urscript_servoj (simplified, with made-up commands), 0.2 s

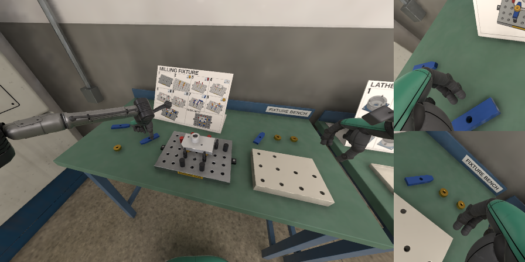R joints 81 113 -71 131 78 -59 35, 380 -421 174, 0 0 -100, 98 -18 0, 48, tips 15 15 124, 24 78 126, 6 78 125, -10 40 66, -21 39 60. L joints 94 38 -104 86 51 -76 96, 613 219 38, 1 0 -100, -78 -62 -1, 48, tips 15 -15 124, 24 -78 126, 6 -78 125, -10 -40 66, -21 -39 60. Torso joints 270. Base. Head -2 35. Camera 131 -3 472, 75 -2 -66, -3 -100 0
right: servoj([1.4170, 1.9675, -1.2335, 2.2950, 1.3589, -1.0367, 0.6189])
right: rq_move(127)
right: set_thumb([0.015, 0.015, 0.124])
right: set_index([0.024, 0.078, 0.126])
right: set_middle([0.006, 0.078, 0.125])
right: set_ring([-0.010, 0.040, 0.066])
right: set_little([-0.021, 0.039, 0.060])
left: servoj([1.6412, 0.6687, -1.8096, 1.4941, 0.8957, -1.3233, 1.6766])
left: rq_move(128)
left: set_thumb([0.015, -0.015, 0.124])
left: set_index([0.024, -0.078, 0.126])
left: set_middle([0.006, -0.078, 0.125])
left: set_ring([-0.010, -0.040, 0.066])
left: set_little([-0.021, -0.039, 0.060])
set_torso([0.270])
set_base([0.000, 0.000, 0.0000])
set_head([-0.0282, 0.6187])

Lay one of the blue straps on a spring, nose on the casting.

right: rq_move(128)
right: set_index([0.024, 0.079, 0.125])
left: servoj([1.6390, 0.6683, -1.8101, 1.4951, 0.8939, -1.3231, 1.6792])
left: rq_move(132)
left: set_thumb([0.015, -0.018, 0.124])
left: set_index([0.024, -0.076, 0.126])
left: set_middle([0.006, -0.076, 0.125])
left: set_little([-0.021, -0.039, 0.059])
set_base([0.000, 0.000, 0.0001])
